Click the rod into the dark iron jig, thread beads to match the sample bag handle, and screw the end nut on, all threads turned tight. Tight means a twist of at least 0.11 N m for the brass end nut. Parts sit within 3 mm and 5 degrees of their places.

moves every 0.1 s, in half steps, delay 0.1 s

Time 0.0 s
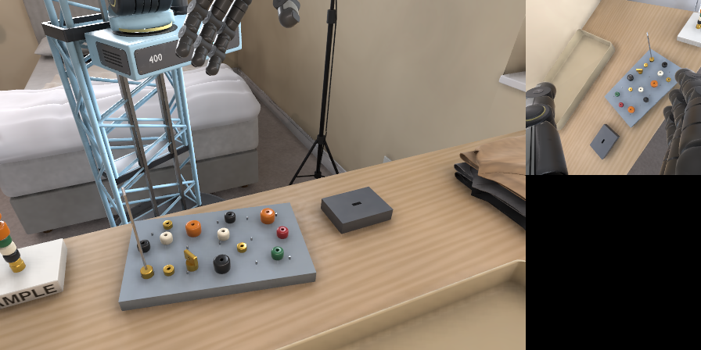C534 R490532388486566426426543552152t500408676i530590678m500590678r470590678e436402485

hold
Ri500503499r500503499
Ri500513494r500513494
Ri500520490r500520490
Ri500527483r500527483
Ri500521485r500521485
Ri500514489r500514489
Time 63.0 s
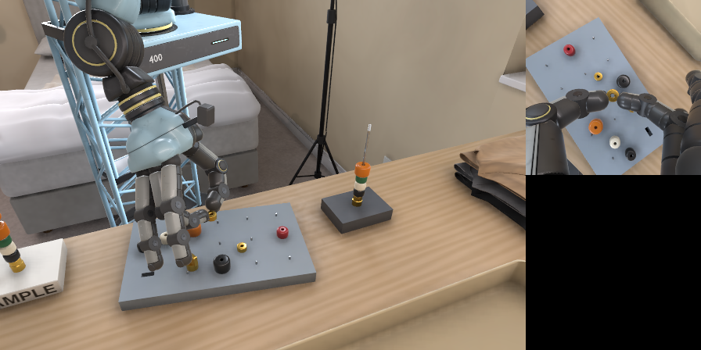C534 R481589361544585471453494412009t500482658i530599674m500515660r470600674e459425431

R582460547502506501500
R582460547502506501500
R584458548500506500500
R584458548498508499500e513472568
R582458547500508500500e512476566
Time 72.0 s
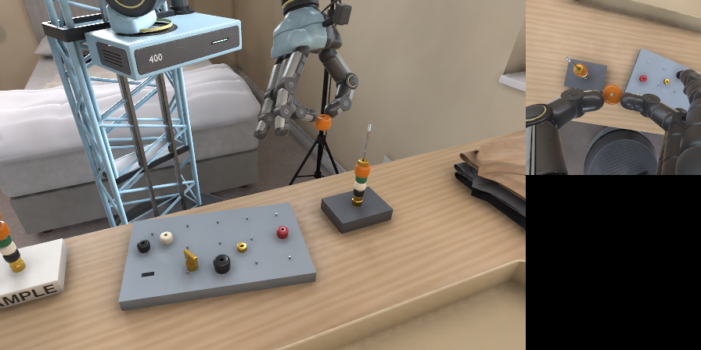C534 R528565393521586453413494451019t500476658i530595676m500519660r470602674e478413485

R570484503500488500500
R555496499
R530500495e504504484
Re495500485
hold
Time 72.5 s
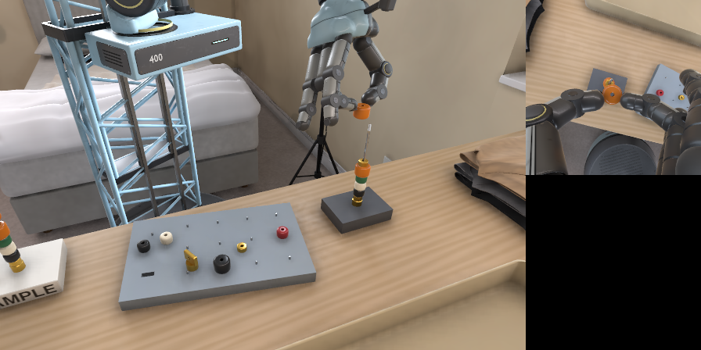C534 R539562393523586454416494446019t500476658i530595676m500519660r470602674e479414483

hold
R510502487
R515504474
R514508476
R510508487
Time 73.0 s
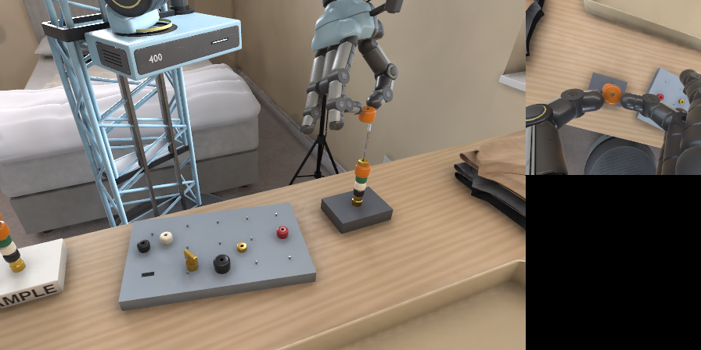C534 R542563389523586455416494446019t500476658i530595676m500519660r470602674e481415479

R504508495501500498500
R501514498
R498526499
R499540502
R500554500
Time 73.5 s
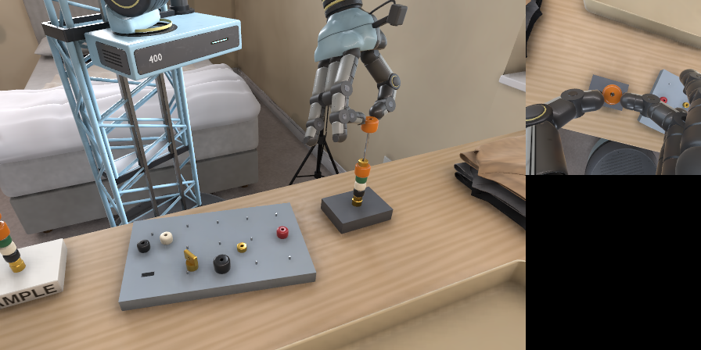C534 R542569389524586455416495446019t500476658i530595676m500519660r470602674e485418477

R500564500
R500556500
R500540500t500504498m500494498r500505497
R498520499t500501499m500498499r500502499
R497508501t500499500m500501500r500501500
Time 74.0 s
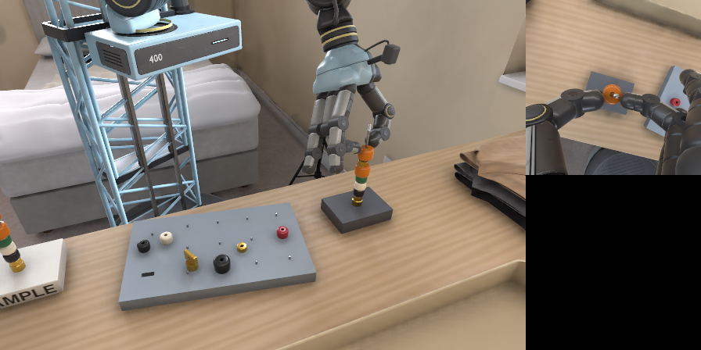C534 R542581388524586455416495446019t500476658i530595676m500519661r470603673e496425476

Rr500499501
R500500500t500498500m500502500
Rt500497500i500511494m500505500r500508495
Rt500498500i500519489m500504500
R498498504t500502500i500520488m500500499r500514490
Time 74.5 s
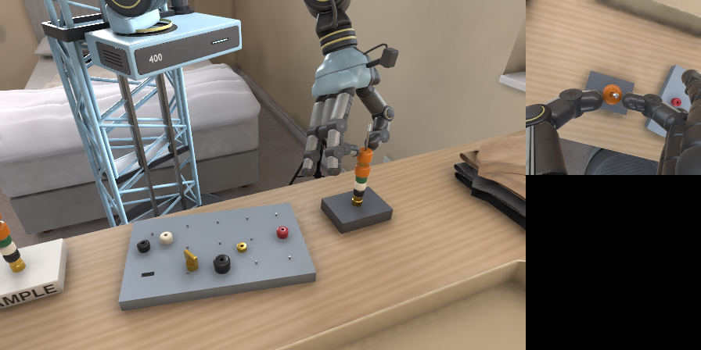C534 R542582389524586455416495446025t500474658i530605671m500523660r470607671e497426476

R484496522500502500500i500517488m500498500r500508494
R466496536500506500500i500511492m500498500r500512490
R441502523500512500500i500508494r500510492
R419514497499520502500r500508493
R406522476499524502500
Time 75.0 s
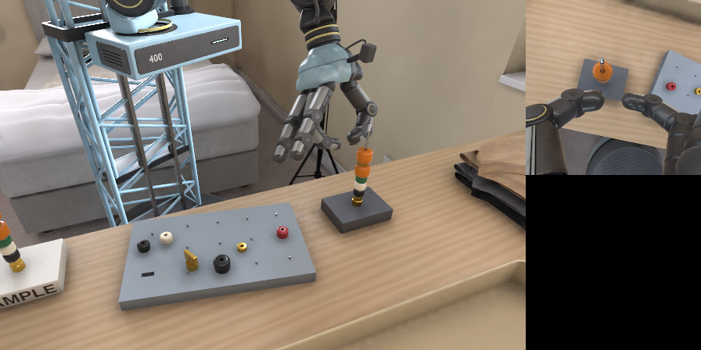C534 R531582392520586453412495453021t500476658i530624657m500521660r470624658e497425482

R406524472500522500500r500501499
R405524469500522500500
R404524466499522502500r500505496
R405522469499524502500i500500499
R405522469500524500500r500502498
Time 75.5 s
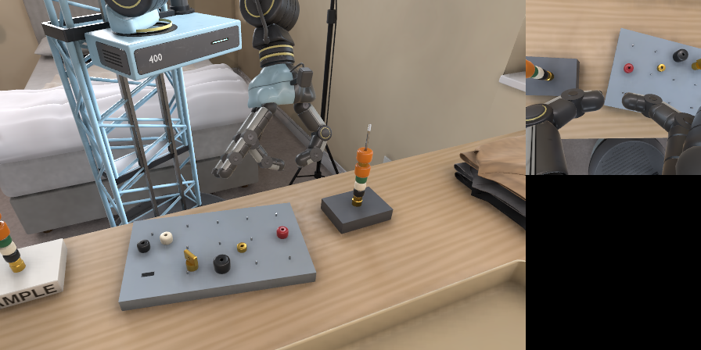C534 R506589384510586450404495473021t500476658i530624658m500521660r470624657e499428474

R405524467500522500500i500501498e510520456
R405524467499522502500i500503497
R405524469499522502500i500503497
R405522469500524500500
R405524467500524500500i500503497
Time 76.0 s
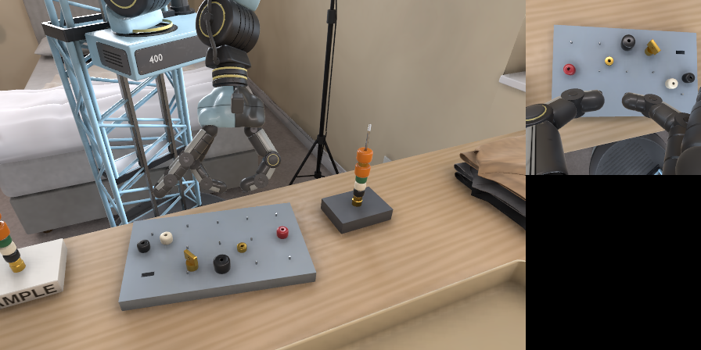C534 R480595375499586449400495493021t500476658i530619662m500521660r470625657e499433459

R407522468500522500500i500503497e498524438
R408522470499522502500i500503497e496526438
R414524473499520502500i500503497e493526439
R438528478500514500500i500504497e501532446
R464532487500508500500e510534461
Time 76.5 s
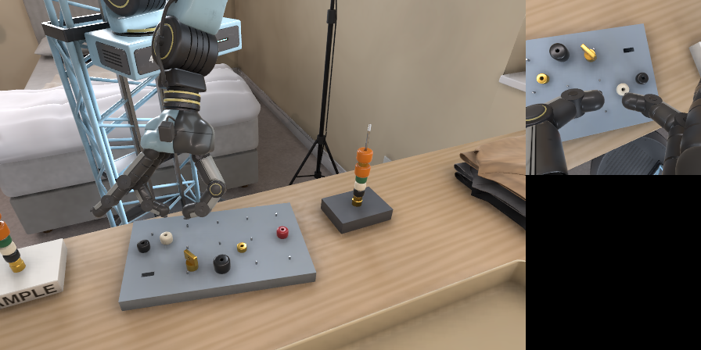C534 R458602367491586450401495511021t500476658i530617664m500521660r470625657e498439443

R486522496
R496508498i500505496
Ri500505496
hold
hold
R500508500i500502498
